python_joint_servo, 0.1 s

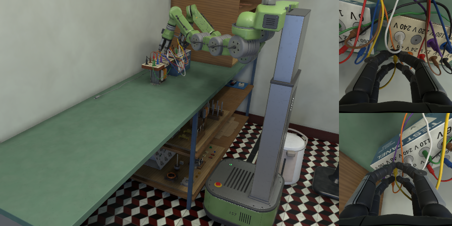R joints 9 27 66 35 114 147 47, 644 -317 191, 26 -15 -95, 49 87 0, 0, tips 18 -5 148, 18 8 149, -18 8 148, -18 -9 148. L joints -30 77 -4 45 120 132 79, 693 -103 190, 29 5 -96, -18 98 0, 0, tips 18 5 148, 18 -7 149, -18 -9 149, -18 8 149. Torso joints 587. Base. Camera -301 1700 742, 41 -80 -44, -88 -47 3
right.servo_j([0.161, 0.473, 1.158, 0.619, 1.987, 2.571, 0.825])
right.gripper.move(0.000)
right.move_thumb(0.018, -0.005, 0.148)
right.move_index(0.018, 0.008, 0.149)
right.move_middle(-0.018, 0.008, 0.148)
right.move_ring(-0.018, -0.009, 0.148)
left.servo_j([-0.528, 1.349, -0.073, 0.781, 2.102, 2.296, 1.371])
left.gripper.move(0.000)
left.move_thumb(0.018, 0.005, 0.148)
left.move_index(0.018, -0.007, 0.149)
left.move_middle(-0.018, -0.009, 0.149)
left.move_ring(-0.018, 0.008, 0.149)
torso.move(0.587)
base.move(0.000, 0.000, 0.000)

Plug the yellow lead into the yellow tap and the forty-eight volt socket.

right.servo_j([0.164, 0.481, 1.152, 0.610, 1.989, 2.575, 0.822])
right.move_thumb(0.018, 0.022, 0.130)
right.move_index(0.018, -0.030, 0.122)
right.move_middle(-0.018, -0.032, 0.121)
right.move_ring(-0.018, 0.032, 0.121)
left.servo_j([-0.528, 1.352, -0.076, 0.776, 2.107, 2.291, 1.375])
left.move_thumb(0.018, -0.029, 0.123)
left.move_index(0.018, 0.040, 0.111)
left.move_middle(-0.018, 0.039, 0.111)
left.move_ring(-0.018, -0.041, 0.110)
